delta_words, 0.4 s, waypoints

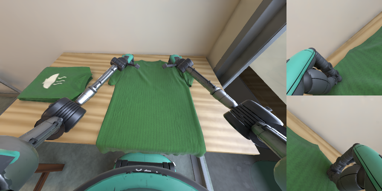R 196 451 602, -2 90 43, -5 -43 90, 0, tips 16 47 122, 22 52 126, 7 48 124, -13 47 122, -27 49 110. L -87 452 615, 9 90 43, -20 44 -88, 0, tips 13 -50 122, 21 -47 124, 5 -53 125, -12 -47 121, -28 -49 109. Base. Head 3 46. Camera 1265, -1 81 59, 100 1 0

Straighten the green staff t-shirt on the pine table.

R right 2 down 4 away 21 tipnear 1t506533478i497474487m497489494l500500500 L down 6 away 23 tipnear 1t508467478i497522488m500511494l500500500 B500500500
